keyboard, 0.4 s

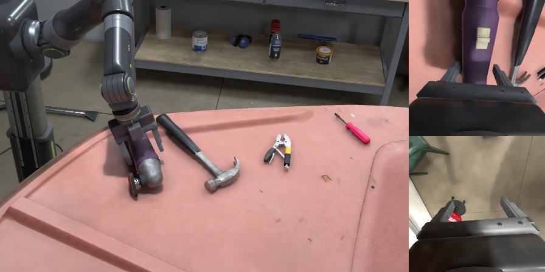R -983 1190 1132, 0 100 0, 99 0 -16, 110. L -124 975 1190, 29 96 0, 91 -27 32, 77. Camera 2316, 2 61 79, 100 -3 0

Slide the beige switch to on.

L> d2 r2 s1
